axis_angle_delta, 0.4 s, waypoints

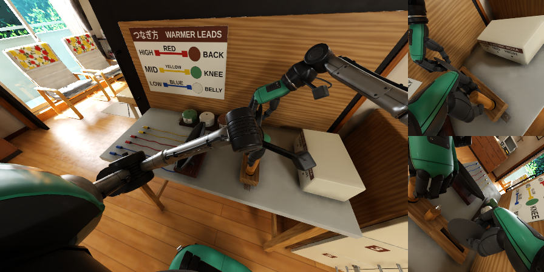R 594 11 146, 15 2 -99, -25 97 -2, 12, tips 16 34 124, 23 61 125, 4 60 125, -12 56 122, -28 58 109. L 422 0 107, 1 0 -100, -96 29 0, 20, tips 15 -30 124, 21 -67 126, 4 -62 125, -13 -59 122, -28 -61 109. Base. Camera 142 32 465, 64 30 -71, 38 -92 -5

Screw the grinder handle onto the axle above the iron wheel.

right position: -2.0 0.5 2.6; rotation: -0.67 -0.13 0.73 23.4; gripper: 0.0; thumb: 0.0 3.6 -1.7; index: -0.3 -2.2 -0.9; middle: 0.1 -1.2 -0.5; ring: 0.1 -0.6 -0.2; little: 0.0 0.0 0.0
left position: 0.6 5.5 6.0; rotation: -0.02 0.01 -1.00 4.5; gripper: 0.4; thumb: 0.2 -2.0 -0.7; index: -0.1 1.3 -0.4; middle: 0.1 0.6 -0.2; ring: 0.0 0.0 0.0; little: 0.0 0.1 0.0
base: 0.0 0.0 0.0
